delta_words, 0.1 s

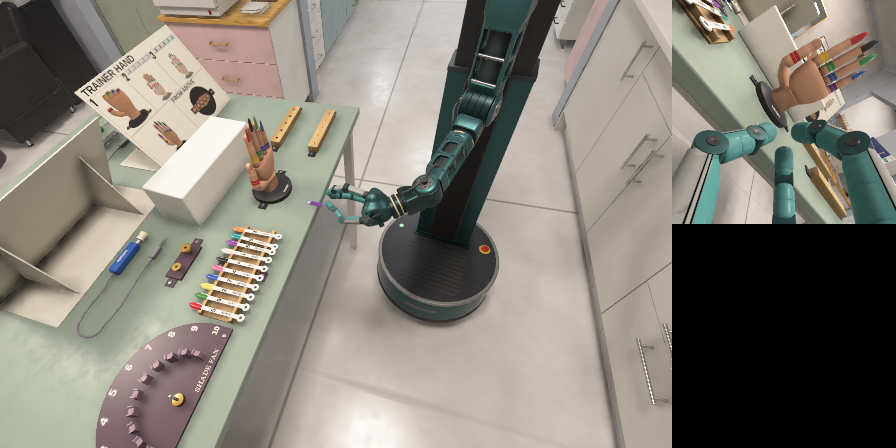R -58 650 595, -94 0 35, 31 -50 81, 17, tips 0 -17 152, 15 8 152, -14 8 152. Base. Camera 1556, -6 79 61, 100 7 0

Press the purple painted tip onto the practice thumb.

R down 6 open 1t500500500i501500500m499500500
